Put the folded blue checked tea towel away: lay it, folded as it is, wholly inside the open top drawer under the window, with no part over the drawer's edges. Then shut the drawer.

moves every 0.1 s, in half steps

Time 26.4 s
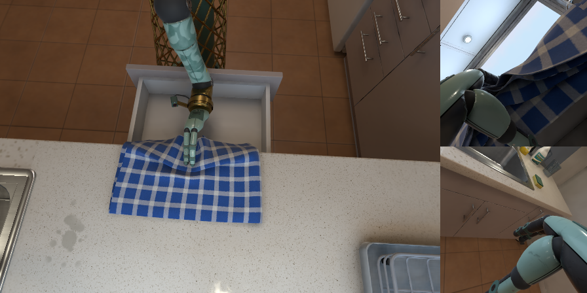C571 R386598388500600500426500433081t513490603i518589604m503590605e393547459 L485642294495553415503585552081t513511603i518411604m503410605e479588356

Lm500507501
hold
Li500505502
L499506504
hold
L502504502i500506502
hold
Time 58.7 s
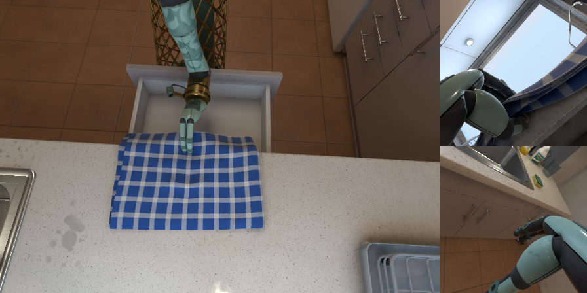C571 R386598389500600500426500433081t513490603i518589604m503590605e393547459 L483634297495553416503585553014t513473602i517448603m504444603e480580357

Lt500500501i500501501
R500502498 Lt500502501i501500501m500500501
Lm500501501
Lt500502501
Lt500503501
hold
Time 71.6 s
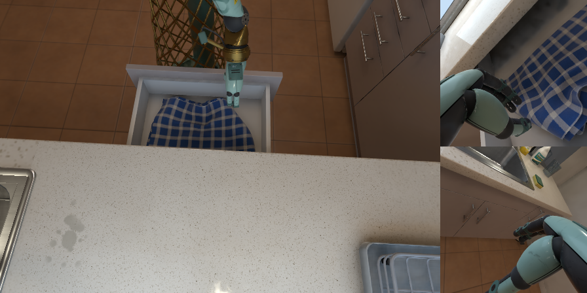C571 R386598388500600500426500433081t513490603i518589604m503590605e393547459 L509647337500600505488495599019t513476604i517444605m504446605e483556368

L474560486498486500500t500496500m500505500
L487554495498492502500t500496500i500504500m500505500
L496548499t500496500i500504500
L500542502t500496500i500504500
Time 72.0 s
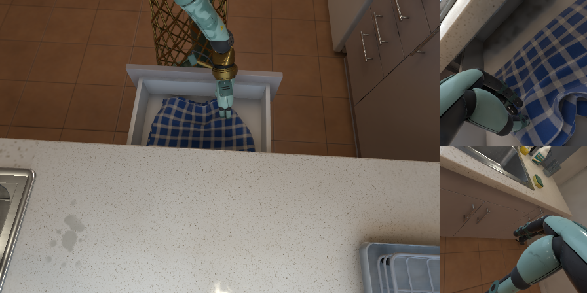C571 R386598388500600500426500433081t513490603i518589604m503590605e393547460 L505660334499600505481495598009t513472604i517448605m504452605e479568361

L500538502i500504500
L498530502t501489496i500506498m500504498
L498518502t502478490i500513494m500509496
L502510502500502500500t503478489i500512494m500509496
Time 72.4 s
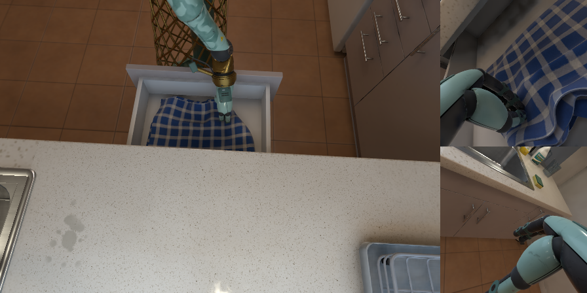C571 R386598388500600500426500433081t513490603i518589604m503590605e393547459 L505666334499600504481496598000t513463602i518456603m504456603e480574359

L507506504502506500500t502486493i499508496m500505498
L513504505500510500500t502489496i499506498m500502500
L521502507500516500500t500508504i499496503m500493503
L519502506i500496503
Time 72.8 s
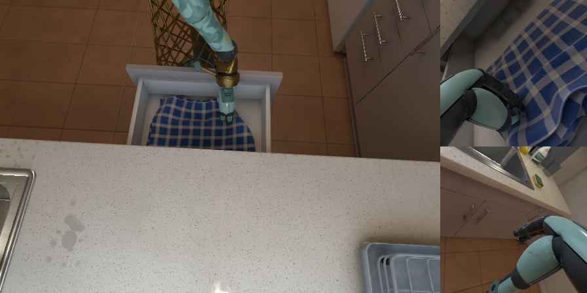C571 R386598388500600500426500433081t513490603i518589604m503590605e393547459 L507667334500600504489496599000t512462602i518456603m503458603e483575359

L509504504i500495502m500492502
L503506503500502498500t501505501i500495502m501494502
Li500494502m501494502
Lt501505501
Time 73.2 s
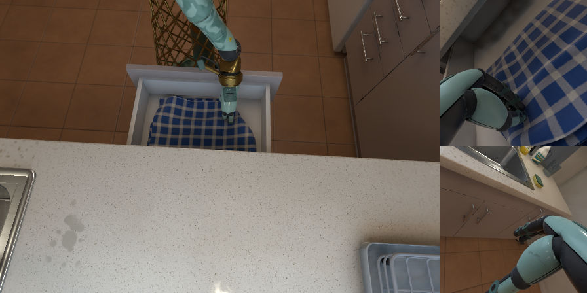C571 R386598388500600500426500433081t513490603i518589604m503590605e393547459 L508667335500600504491496600000t512466604i518455604m504453604e484575359

L502500500500500500500t501505501i500493502
Lt500505501m500495502
Li500493502m499496502
Lt500503501m499497502
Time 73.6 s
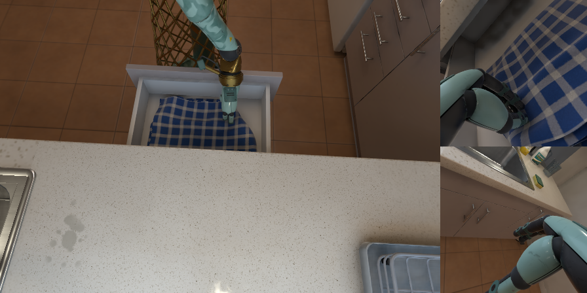C571 R387598388500600500426500433081t513490603i518589604m503590605e393547459 L508666334500600504491496600006t513470605i517453605m504451605e484574359

Li500494502
Lm499498502
Lt500508500i500488501m500491501
L502498502t500518499i500477500m500481500
L501488504t500525498i500469498m500476499
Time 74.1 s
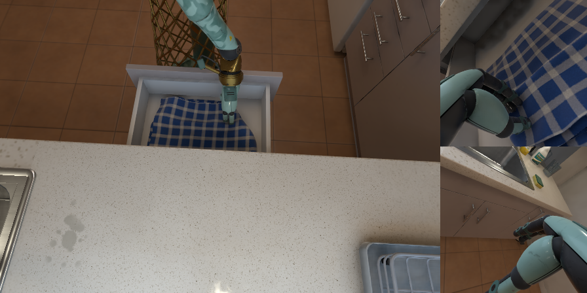C571 R386598388500600500426500433081t513490603i518589604m503590605e393547459 L508665335500600504491496600028t513480605i517440606m503440606e484574359

R502500502 L499472504t500524497i500472497m500476498
L501456506t500511499i500481496m500483497
L501444513t500497500i500499500m500499499
L508438520498504500500t500479500i500517502m500513500
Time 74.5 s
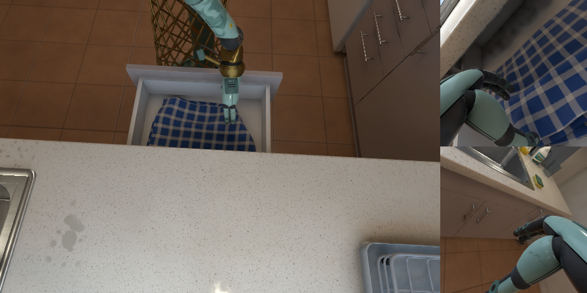C571 R387598388500600500426500433081t513490603i518589604m503590605e393547459 L508657335500600504491496600064t513496603i517418603m503421604e482566362

L522430530496512501500t500496501i500513502m500506501
L531428536496516501500t500499501m500505501
L531434536498516500500i500501500
L526448530498514500500
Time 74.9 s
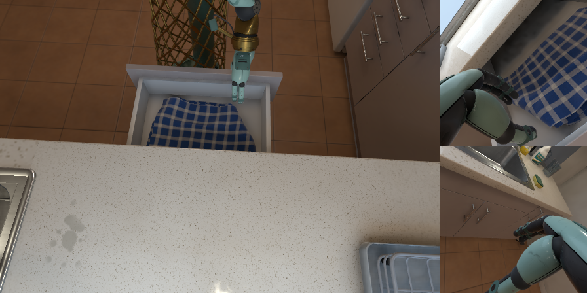C571 R387598388500600500426500433081t513490603i518589604m503590605e393547459 L515641342500600501503499600045t513489605i517431605m503431605e485556369

L517464522498508500500m500501500
L511478515500504500500
hold
L501498504500502500500
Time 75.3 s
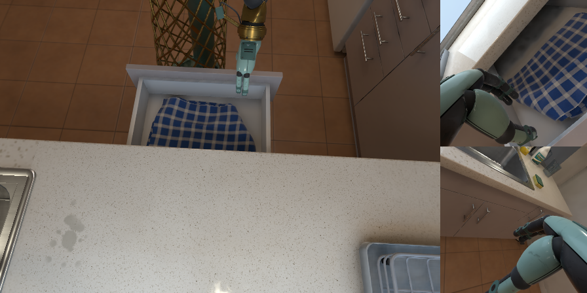C571 R386598388500600500426500433081t513490603i518589604m503590605e393547459 L516637344500600501506499600045t513489605i517432605m503431605e486553371

hold
hold
hold
L506500512496500501500t500502499i500498500m500499500
L513500523492500500500t500508499i500493500m500493500
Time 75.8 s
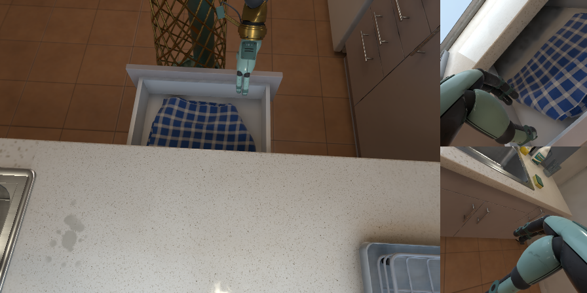C571 R386598388500600500426500433081t513490603i518589604m503590605e393547459 L517637345500600499506501600046t513489605i517431605m503431605e487553371

L527502543484500500500t500508500
L537504562477500501500
L549506575473500500500e579548487
L553510582471500502500e590580482
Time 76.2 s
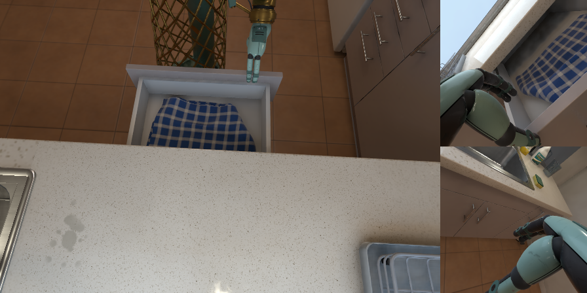C571 R387598388500600500426500433081t513490603i518589604m503590605e393547459 L525637356499599483506517598060t513497605i517425605m503425605e501558370

L550518585471498502500e600604494
L543532580475498501500e592616509
L526560557486500499500e566606515
L509582531
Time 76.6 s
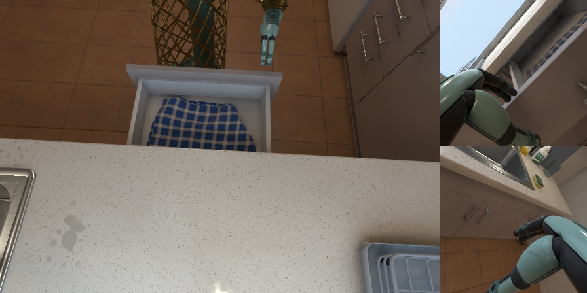C571 R387598388500600500426500433081t513490603i518589604m503590605e393547459 L535645371498594466505534594060t513497605i517425605m503424605e520582370

L500584502
L497574479
L498548463
L499526451
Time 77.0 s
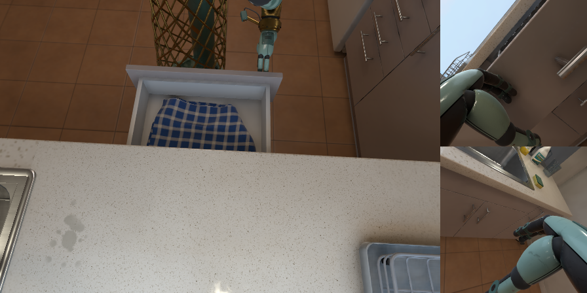C571 R386598388500600500426500433081t513490603i518589604m503590605e393547459 L534660368498594465505535594058t513497605i517425605m503428605e523590372

L497516440498498500500m500495500e487484487
L497512434496496499500m500494500e483488484
L496508427492492498500
L493506421490488498500m500493500
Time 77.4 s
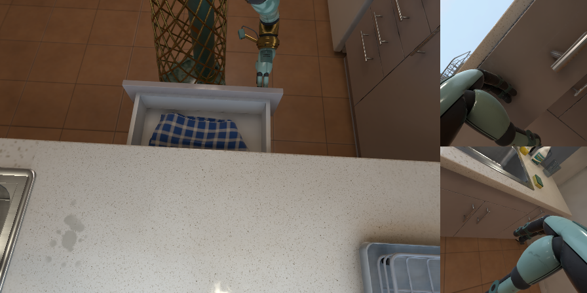C571 R387598388500600500426500433081t513490603i518589604m503590605e393547459 L533664354500592462502538592059t513497605i517425605m503427605e520588370

L491504420488486497500m500493501
L491502422486486499500
L493500423486486499500m500494500e490498491
L493500423486486497500m500494500
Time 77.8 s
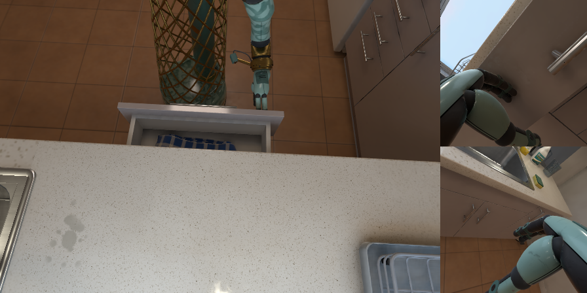C571 R387598388500600500426500433081t513490603i518589604m503590605e393547459 L532665338505589454494546589060t513497605i517425605m503426606e518586368

L491502424486488497500
L491502422486488497500m500493500
L493502423486486497500
L491502424484486498500i501498500m501494499
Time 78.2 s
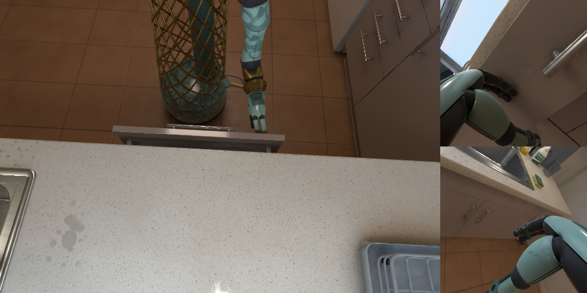C571 R387598388500600500426500433081t513490603i518589604m503590605e393547459 L530665318513583446484556582060t513497605i517426605m503424606e519590369

L491502424484488498500
L491502424486488497500
L491502430488488497500i501496501m500497500e510560521
L494500443490490498500i501495500m500499500e509568525
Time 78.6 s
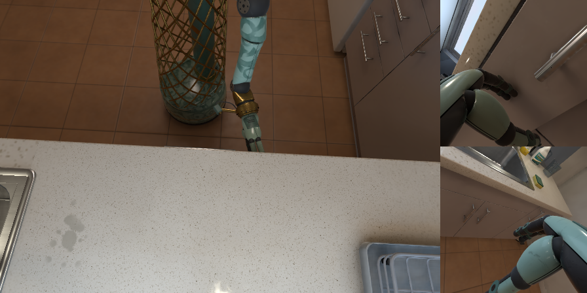C571 R387598388500600500426500433081t513490603i518589604m503590605e393547459 L527666300519577439477564573062t513497605i518427605m504420605e521601371

L502498464492492498500m500502500e503554521
L499498479i500495499m500504500e497538512
L497498493498500500500i500499500m500504500e497522505
L499498504498500500500i499501500e498510502
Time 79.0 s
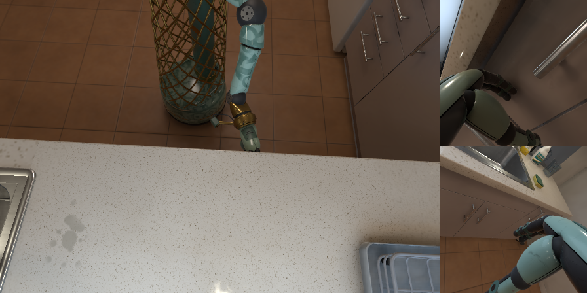C571 R387598388500600500426500433081t513490603i518589604m503590605e393547459 L527667294523575437475567570063t513497605i518422605m504423605e521609374

Li500502500
L499496504
Li500501500
L498498500
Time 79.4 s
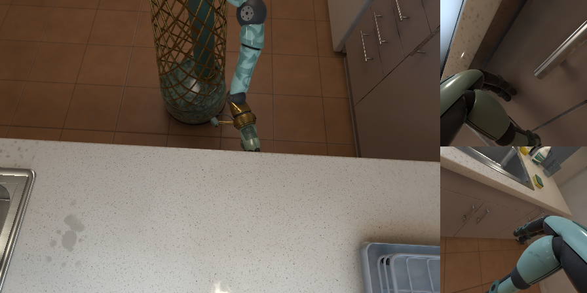C571 R387598388500600500426500433081t513490603i518589604m503590605e393547460 L527666294523574437475567570061t513497605i518424605m504424605e521609374

L499498494
L500498492
L499498494e494520507
L500498492e495522505
